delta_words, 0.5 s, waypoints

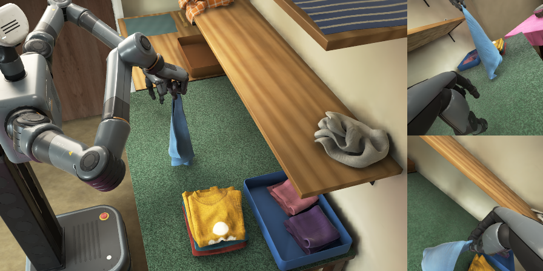R -100 716 963, 0 100 -1, 96 0 29, 0, tips 14 43 124, 24 54 126, 6 45 64, -14 43 57. L -202 932 1235, 10 97 -21, -73 21 65, 27, tips 17 -17 124, 26 -76 125, 6 -44 75, -13 -40 66. Base. Camera 1070, -1 68 73, 100 2 0

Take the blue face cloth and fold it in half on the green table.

R right 0t504518493i498480492m500500500r500500500 L right 0 open 1t500500500i500500500m500500499r500501500 B500500500
